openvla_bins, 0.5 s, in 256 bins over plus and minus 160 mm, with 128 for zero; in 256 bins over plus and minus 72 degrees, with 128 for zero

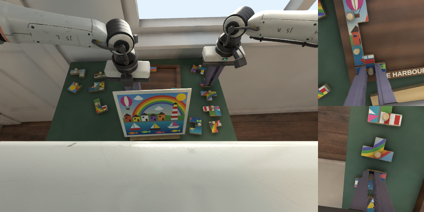R 215 -104 618, 0 47 88, -100 3 -2, 10. L -93 -40 567, 0 47 88, 100 3 -2, 18. Base. Head 0 62. Camera 522, 0 -47 -88

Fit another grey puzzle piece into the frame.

124 119 107 128 128 128 0 124 120 114 128 128 128 36 128 128 128 128 128
